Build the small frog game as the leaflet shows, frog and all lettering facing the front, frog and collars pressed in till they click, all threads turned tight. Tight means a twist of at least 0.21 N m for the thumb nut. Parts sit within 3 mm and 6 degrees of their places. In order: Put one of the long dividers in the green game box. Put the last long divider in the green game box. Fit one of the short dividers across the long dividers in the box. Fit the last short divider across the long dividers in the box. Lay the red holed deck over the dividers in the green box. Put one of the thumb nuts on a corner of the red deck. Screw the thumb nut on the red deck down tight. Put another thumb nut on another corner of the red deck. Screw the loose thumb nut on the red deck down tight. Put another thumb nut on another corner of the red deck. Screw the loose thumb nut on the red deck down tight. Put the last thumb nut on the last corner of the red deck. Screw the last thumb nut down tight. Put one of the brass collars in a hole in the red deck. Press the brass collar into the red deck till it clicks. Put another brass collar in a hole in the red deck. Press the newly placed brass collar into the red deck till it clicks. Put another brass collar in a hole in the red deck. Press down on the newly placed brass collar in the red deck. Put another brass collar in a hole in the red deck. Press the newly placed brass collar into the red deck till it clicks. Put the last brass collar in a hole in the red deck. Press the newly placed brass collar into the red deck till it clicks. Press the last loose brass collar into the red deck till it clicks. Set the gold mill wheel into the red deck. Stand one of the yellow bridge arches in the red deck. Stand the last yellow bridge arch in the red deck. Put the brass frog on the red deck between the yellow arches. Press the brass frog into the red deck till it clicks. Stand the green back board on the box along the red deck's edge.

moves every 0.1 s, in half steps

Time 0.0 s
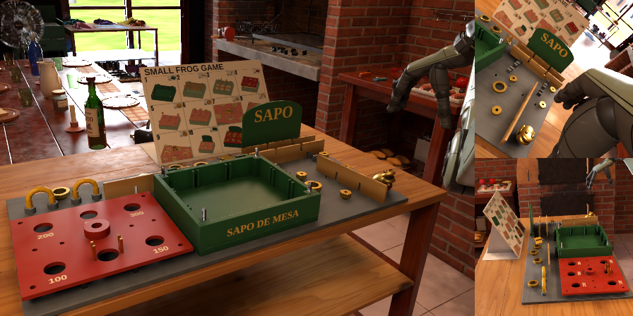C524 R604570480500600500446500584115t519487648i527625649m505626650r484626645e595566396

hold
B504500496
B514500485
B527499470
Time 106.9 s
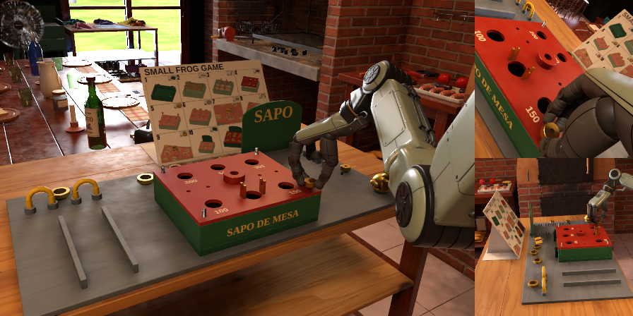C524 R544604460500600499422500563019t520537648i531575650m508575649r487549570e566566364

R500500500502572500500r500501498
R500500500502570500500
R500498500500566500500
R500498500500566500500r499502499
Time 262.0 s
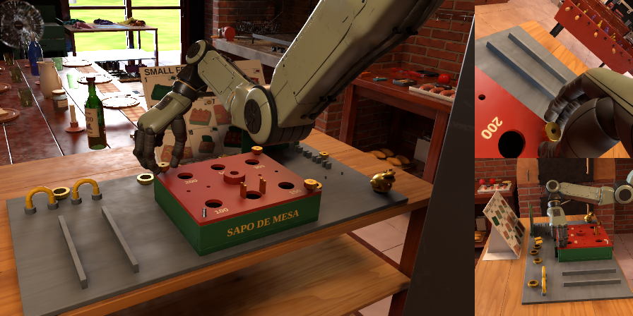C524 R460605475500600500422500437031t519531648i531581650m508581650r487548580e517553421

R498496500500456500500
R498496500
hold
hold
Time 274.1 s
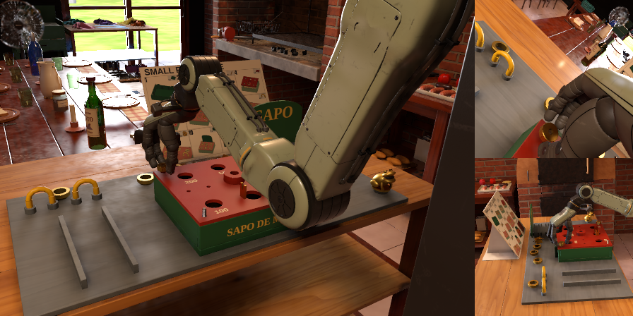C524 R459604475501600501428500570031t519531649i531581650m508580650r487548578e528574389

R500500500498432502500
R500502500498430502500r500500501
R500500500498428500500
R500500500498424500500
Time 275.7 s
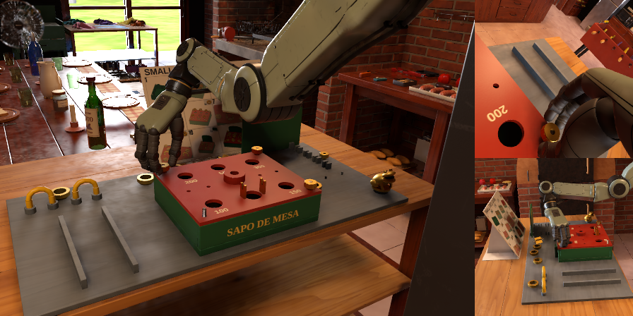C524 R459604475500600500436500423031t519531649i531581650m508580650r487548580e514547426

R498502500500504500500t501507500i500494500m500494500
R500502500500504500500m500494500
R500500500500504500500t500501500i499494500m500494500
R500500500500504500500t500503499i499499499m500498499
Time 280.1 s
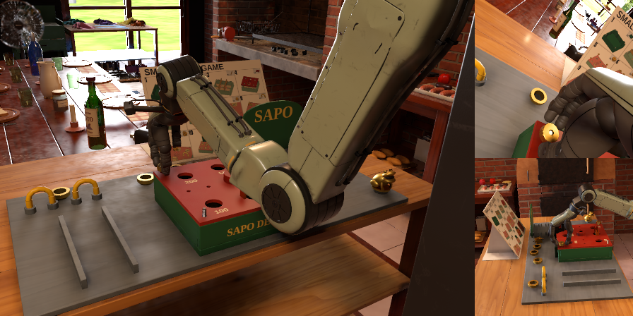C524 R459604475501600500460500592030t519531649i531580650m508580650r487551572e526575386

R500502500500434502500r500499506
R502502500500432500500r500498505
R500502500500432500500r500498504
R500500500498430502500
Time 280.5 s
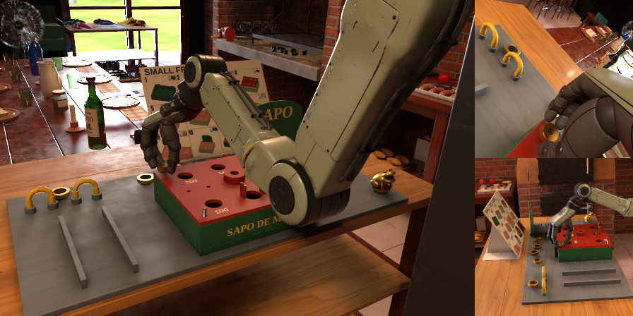C524 R459604475501600501420500560030t519531649i531580650m508580650r487549578e528574390

R500500500498428502500
R500500500498426500500
R500502500498426500500
R500500500498424500500
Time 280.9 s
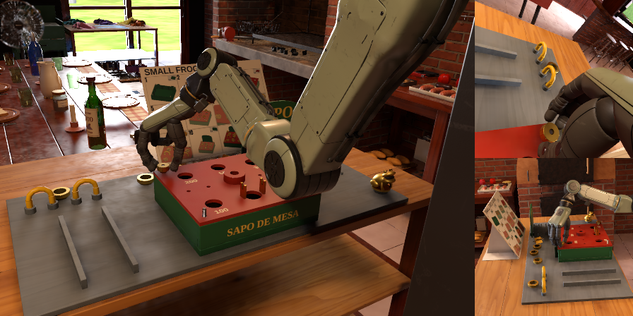C524 R459605475500600501400500509030t519531649i531580650m508580650r487548579e526568402

R500500500498418500500
R500498500498416500500
R500498500498420500500
R500498500498424500500
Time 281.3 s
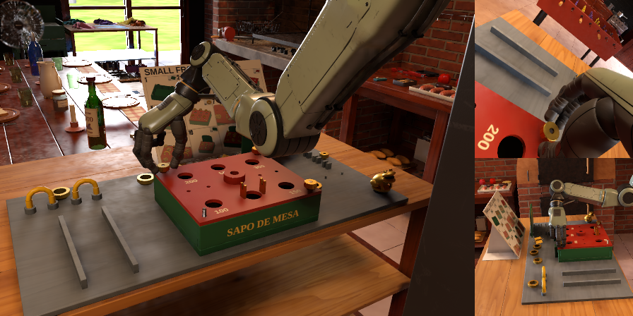C524 R459605476500600501414501450030t519531649i531580650m508580650r487548579e520557418

R498498498498428500500
R498498498498454498500
R500498498498484498500
hold
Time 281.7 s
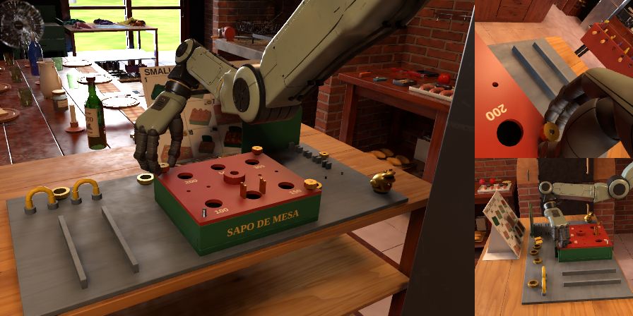C524 R459605475500600500436500423030t519531649i531580650m508580650r487548579e514547426

hold
hold
hold
R500500502500502500500t500503500i500498500m500496500
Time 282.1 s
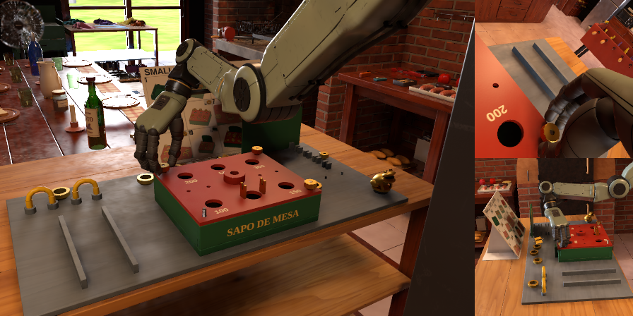C524 R459604475500600500436500423030t519531649i531580650m508580650r487548579e514547426

R500502502500504500500t500505500i500496500m500494500
R500502500500504500500t500505500
R502500500500504500500t500505500i500496500m500494499
R500498500500504500500t500499500i500496500m501499499
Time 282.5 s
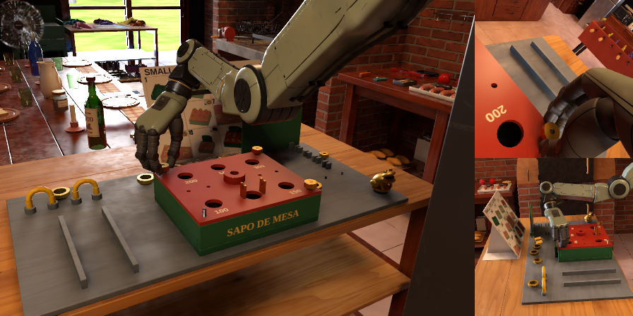C524 R459605476500600500434500425022t519535649i531577650m508575650r487548579e514548425

R500500500500510500500t500501499i500501500m500498499
R500500500500536500500t501506498i500499499m500496498r500500499
R502500500500562500500t501511497i499497499m500495498r500500496
R502500498500574500500t502511498
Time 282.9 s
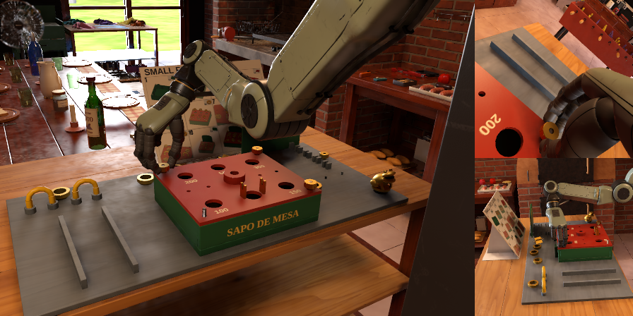C524 R459605476501600500417501445020t519536648i531576650m508574650r487548578e518555420

R502500498502580502500t502511498i499495499m500495499r500500496
R500500498502584502500t502512497i499494498m499494498r500500497
R500500498500582500500r500500497
R500500498500578500500r500501497
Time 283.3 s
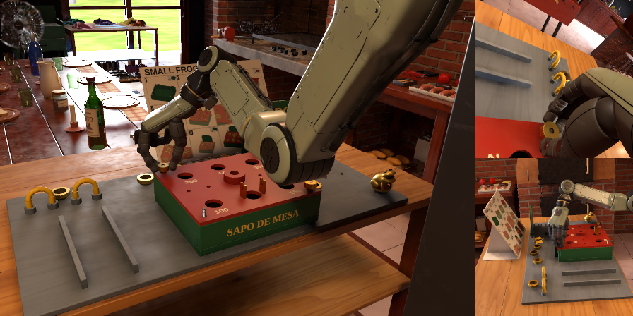C524 R459605476500600500400500504019t519537648i531576650m508574650r487548573e526567404

R498500498502576500500r500501497
R498500500502572500500r500501497
R498498500502570500500
R498498500502568500500r500501498
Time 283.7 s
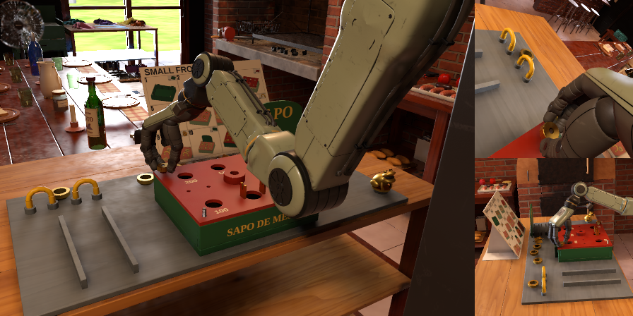C524 R459605476500600499414500551019t519537648i531576649m507574650r487549570e528573392

R498500500502568500500
R498500500502566498500
R498498500500566498500r500502499
R498498502500568500500
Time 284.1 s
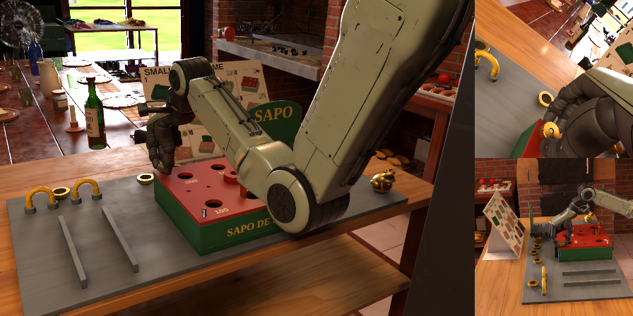C524 R459605475500600499456500590019t519537648i531576649m507574650r487551568e527575386

R498500502502568498500
R498498502502568498500
R498498502500570498500
R498500502500572498500
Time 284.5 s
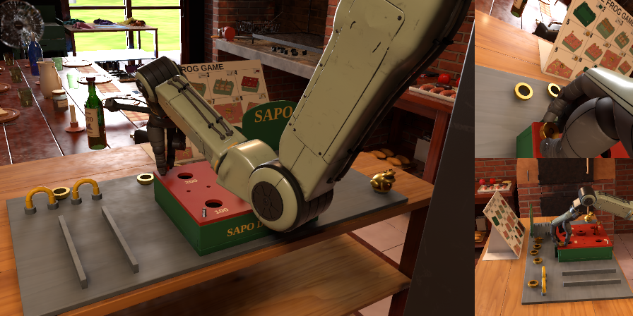C524 R459605475499600500508500600019t519536648i531576649m507573650r486552567e520573386

R498498504500574498500
R498498504500578498500
R498498504500580498500
R499498504500574498500
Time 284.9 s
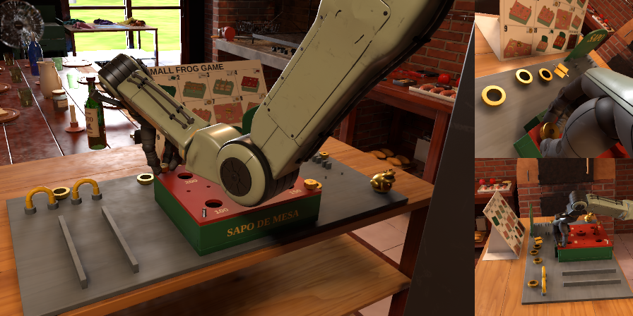C524 R459605475499600501562500578019t518536648i530575649m507573650r486552567e508566393

R500498502500544498500
R500496502498514498500t504513497
hold
hold
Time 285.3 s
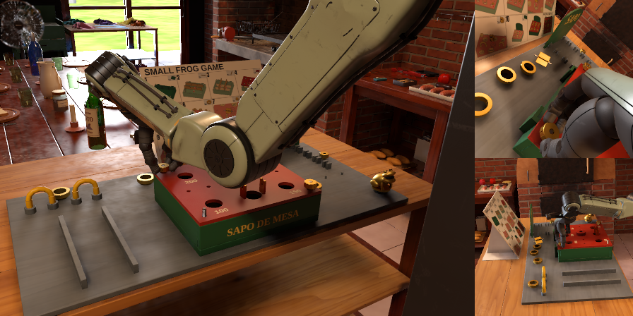C524 R459605475500600500576500565019t518536648i530575649m507573650r486552567e503562397

R499498504500498500500t503510498i500497499m500497499
R499498504500490500500t500503500i500499500m500499500
R499498504500462500500t499500500i500501500m500501500
R499500504500432498500t500499500
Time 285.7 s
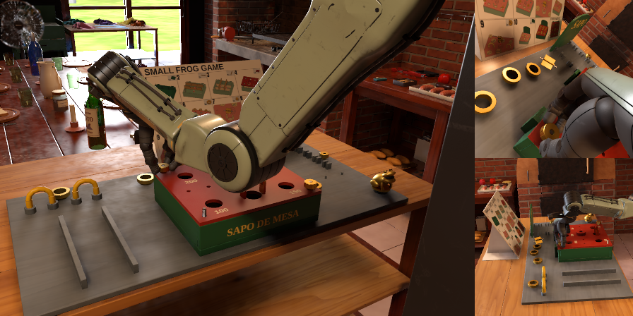C524 R459605475500600500567500574021t518535649i531575649m507574650r486552567e506564395

R502500500500422498500i500502500m500501499
R502500498500422500500t500500499m500501500
R502500500500422502500t499498499i500503500m500503500
R502500500502424500500i500502500m500503500
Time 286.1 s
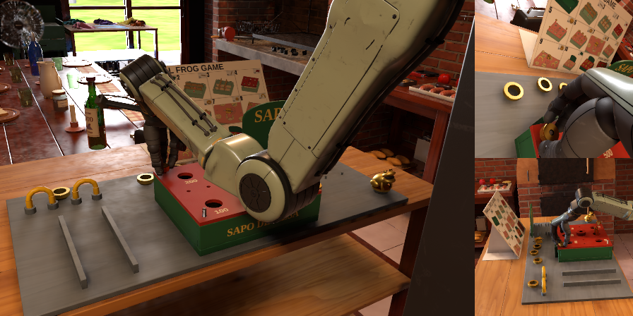C524 R459605475500600500514500599025t519533648i531578649m507576650r486552567e518572387

R500502500502428500500i500501500
R500502500500430502500r500499501
R500500500500430502500t501500500i500501500m500502500r500498506
R500500500500432500500m501502500r500497508
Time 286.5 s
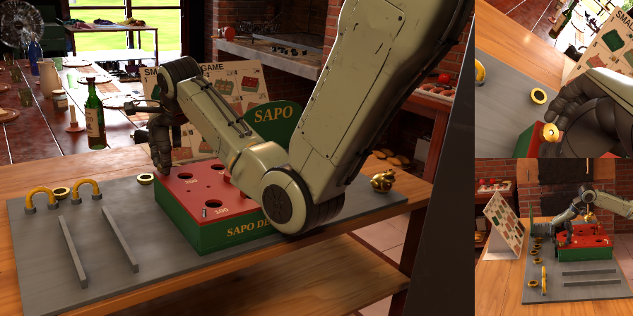C524 R459605475500600500467500594028t518531648i531579649m507578650r487551568e526575386

R500502500500432500500m501502500r500497508
R500502500498432502500r500499506
R502500502498432502500i500501500r500500504
R502500502500430500500
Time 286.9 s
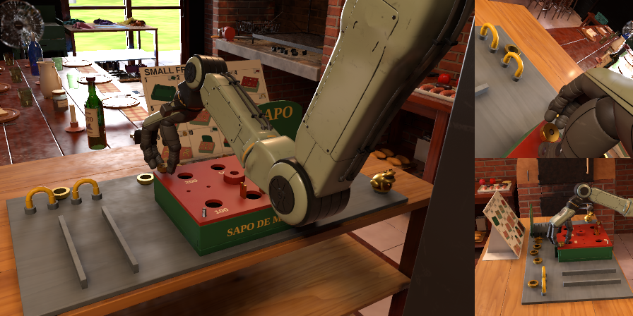C524 R459605475500600500420500560030t519531648i531580649m508580650r487548578e528574391

R500502500500430500500
R500500500498428500500
R500500500498424500500
R500500502498422500500
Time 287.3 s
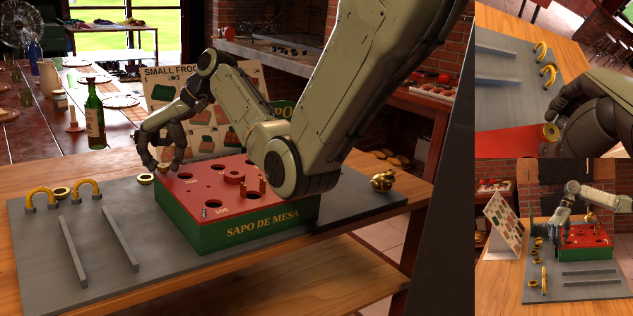C524 R459605475500600501400500509031t519531648i531581649m508580650r487549579e526568402

R500500502498420500500
R500498500498416500500
R500498500498418500500
R500498500498424500500
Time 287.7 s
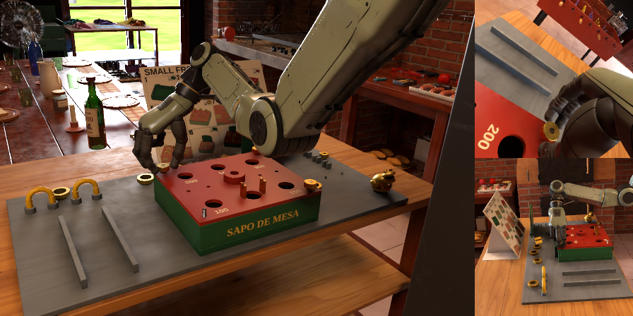C524 R459605476500600501414500449031t519531648i531581649m508580650r487549579e520557418

R500498498498430498500
R500498498498454498500
hold
R500498500
